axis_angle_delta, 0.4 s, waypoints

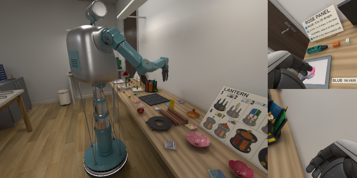R 535 -367 200, 1 0 -100, 97 22 1, 30, tips 15 25 124, 21 69 125, 4 70 126. L 396 391 288, 0 0 -100, -96 -27 0, 96, tips 15 12 123, 21 -106 124, 4 -106 125. Base. Camera -532 -986 499, 68 67 -31, 70 -72 -3

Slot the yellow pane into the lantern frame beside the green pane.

right position: 0.0 0.0 0.0; gripper: 3.0; thumb: 0.0 0.0 0.0; index: 0.0 0.0 0.0; middle: 0.0 0.0 0.0
left position: 0.0 -0.1 0.0; rotation: -0.24 -0.97 -0.06 0.1
base: 1.1 -2.2 -12.7
